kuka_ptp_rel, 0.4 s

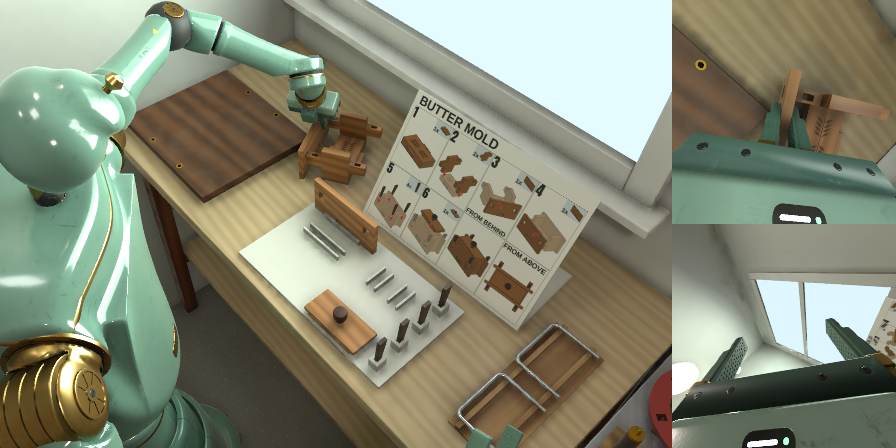R joints 26 44 2 89 -30 54 -34, 551 -365 383, 53 59 61, 56 29 -77, 110. L joints 105 70 -124 84 -128 71 66, 490 566 67, 18 33 -93, 89 -47 0, 12. Torso joints 348. Base. Camera 324 -616 1079, 11 64 -76, 99 -17 1

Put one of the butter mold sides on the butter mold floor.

R: PTP_REL {A1 0.04, A2 -0.01, A3 -0.04, A4 -0.05, A5 -0.02, A6 0.01, A7 -0.01}
L: PTP_REL {A1 -0.63, A2 -1.63, A3 0.43, A4 -1.40, A5 0.70, A6 -0.04, A7 0.11}
L: GRIP(0.3)
